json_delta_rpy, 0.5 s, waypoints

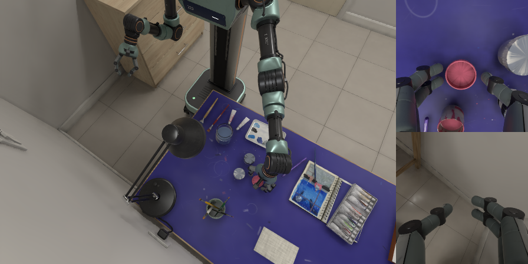R 510 -238 132, 70 0 -72, 50 -72 48, 29, tips 0 -23 145, 12 23 147, -12 23 147. L 594 583 18, 12 -2 -99, -22 -98 0, 60, tips 0 39 145, 12 -38 146, -12 -37 146. Camera 833 489 940, -29 -26 -92, -56 83 -6

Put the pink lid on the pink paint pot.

{"right": {"position": {"x": 0.3, "y": 0.2, "z": -0.4}, "thumb": {"thumb_x": 0.0, "thumb_y": 0.1, "thumb_z": 0.1}, "index": {"index_x": 0.0, "index_y": 0.3, "index_z": 0.2}, "middle": {"middle_x": 0.0, "middle_y": 0.3, "middle_z": 0.2}}, "left": {"position": {"x": -0.4, "y": -0.4, "z": -1.9}, "rotation": {"roll": -0.1, "pitch": 0.1, "yaw": 0.0}, "grip": 0.28, "thumb": {"thumb_x": 0.0, "thumb_y": -13.6, "thumb_z": 0.1}, "index": {"index_x": 0.0, "index_y": 12.0, "index_z": 0.0}, "middle": {"middle_x": 0.0, "middle_y": 11.7, "middle_z": 0.0}}}
